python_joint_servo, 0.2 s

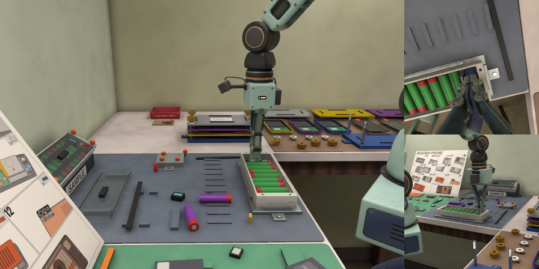R joints -31 9 -22 129 5 43 -36, 372 57 863, 0 -1 -100, 66 -75 0, 0. Torso joints 252. Base. Camera -9 705 1146, 62 -72 -30, -76 -65 0
arm.servo_j([-0.536, 0.162, -0.391, 2.253, 0.083, 0.743, -0.633])
arm.gripper.move(0.000)
torso.move(0.252)
base.move(0.000, 0.000, 0.000)

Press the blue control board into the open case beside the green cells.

arm.servo_j([-0.532, 0.168, -0.389, 2.259, 0.089, 0.731, -0.640])
torso.move(0.250)
